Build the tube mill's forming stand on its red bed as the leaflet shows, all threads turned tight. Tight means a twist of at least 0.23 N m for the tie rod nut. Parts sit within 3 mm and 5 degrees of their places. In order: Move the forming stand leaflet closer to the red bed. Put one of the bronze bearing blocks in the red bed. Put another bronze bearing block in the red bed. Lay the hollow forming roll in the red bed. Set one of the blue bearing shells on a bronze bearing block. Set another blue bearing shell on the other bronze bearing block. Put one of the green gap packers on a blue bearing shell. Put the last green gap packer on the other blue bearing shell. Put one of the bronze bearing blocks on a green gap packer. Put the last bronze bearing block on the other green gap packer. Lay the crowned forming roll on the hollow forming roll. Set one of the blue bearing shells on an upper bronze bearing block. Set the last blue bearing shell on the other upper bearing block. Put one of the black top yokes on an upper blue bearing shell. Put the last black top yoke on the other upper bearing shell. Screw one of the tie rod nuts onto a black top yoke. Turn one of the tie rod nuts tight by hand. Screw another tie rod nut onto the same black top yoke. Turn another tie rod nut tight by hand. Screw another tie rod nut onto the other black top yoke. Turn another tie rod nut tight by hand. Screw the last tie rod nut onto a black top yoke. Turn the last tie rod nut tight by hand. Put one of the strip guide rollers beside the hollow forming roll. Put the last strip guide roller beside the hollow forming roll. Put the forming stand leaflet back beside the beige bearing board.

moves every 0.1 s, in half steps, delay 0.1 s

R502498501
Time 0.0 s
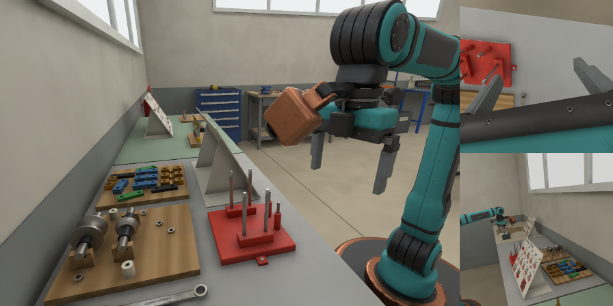C519 R551548348500600500556500417110

E510505
E535516
E568531
E598545
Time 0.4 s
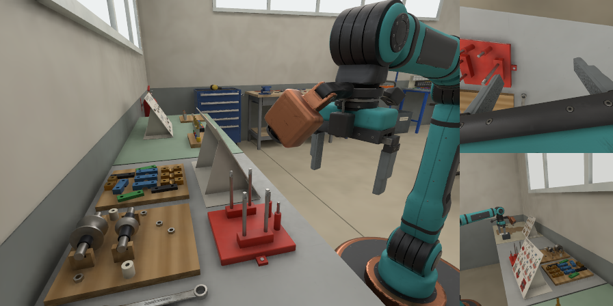C519 R551548348500600500556500417110

E614553
E612552
E591543
E557527
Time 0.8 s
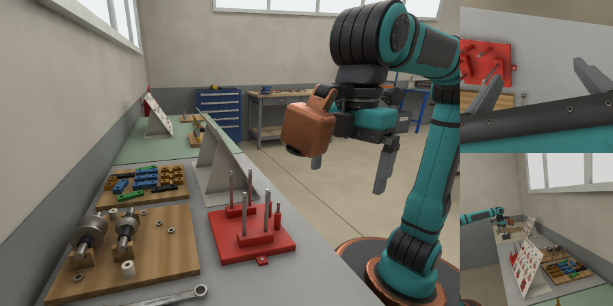C519 R551548348500600500556500417110

hold
hold
hold
hold
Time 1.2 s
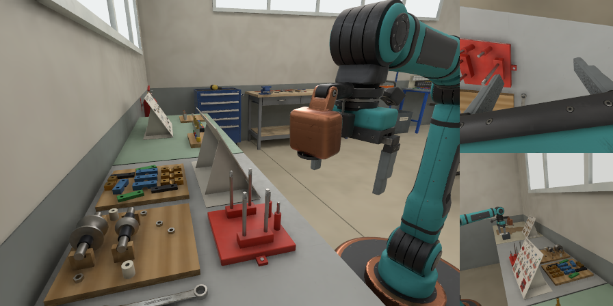C519 R551548348500600500556500417110

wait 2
R496488524498506503500
R488478550496514507500
R479466582492524512500
R474460602492532516500
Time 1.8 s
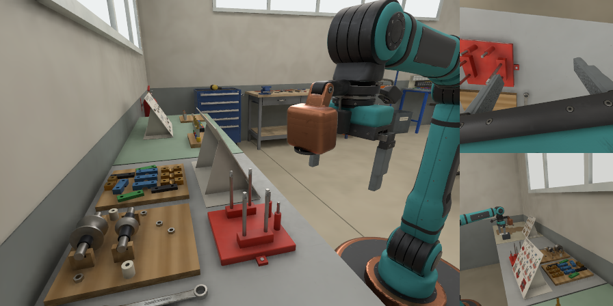C519 R550547351499600499553500415110

R471454615491536520500
R468452621492538521500
R468452623495538522500
R467452622496538522500
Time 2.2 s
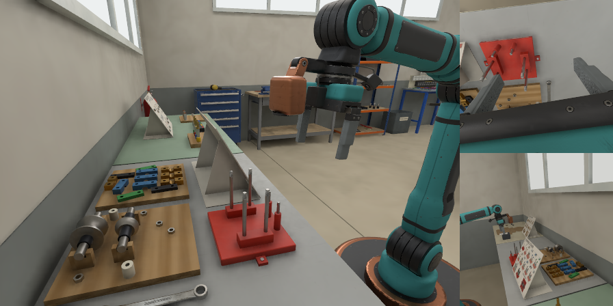C519 R545540370488599494535499406110

R469450622497536522500
R468450624499536522500
R467450624500536522500
R468452625501538522500
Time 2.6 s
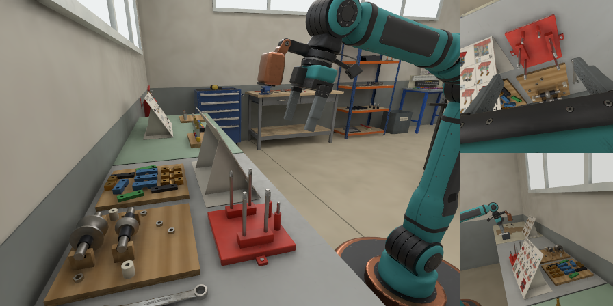C519 R539531392474597496513499401110

R469452626502538522500
R468450628504538522500
R470448627505536522500
R470450624506536521500
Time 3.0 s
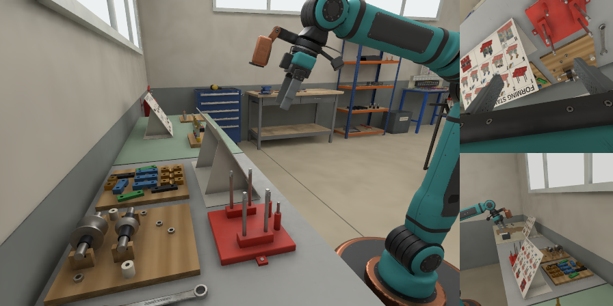C519 R533523414462592503490499401110

R476458605505530517500
R483466581505524513500
R490480548504514509500
hold
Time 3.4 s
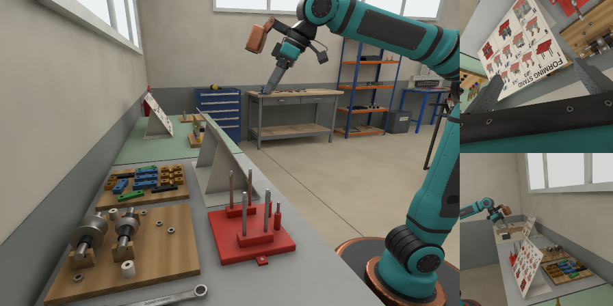C519 R528516433454588513472499404110

hold
hold
hold
hold
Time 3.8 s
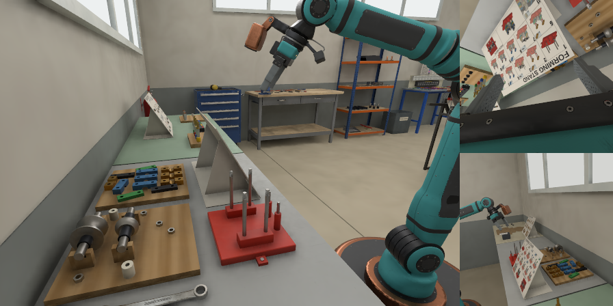C519 R527515435452587516469500405110

R504496501
hold
hold
R504496501
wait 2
E509505
E533519
E565539
